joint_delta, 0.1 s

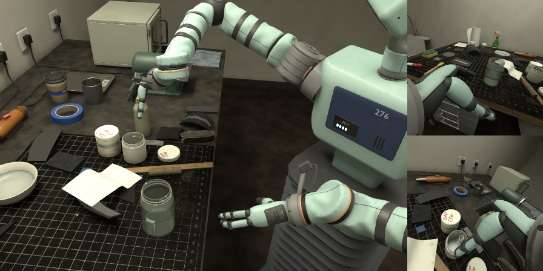R joints 113 96 -112 115 -152 113 -64, 453 -488 185, 40 -11 -91, -27 -96 0, 81, tips 13 -12 103, 18 90 104, 3 91 104. L joints 90 52 -90 121 34 -38 150, 445 -52 136, -11 -77 -62, -99 14 0, 81, tips 13 10 103, 18 -89 104, 4 -89 105. Torso joints 274. Camera 830 256 687, -53 -61 -59, -77 64 3

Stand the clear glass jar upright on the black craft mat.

done
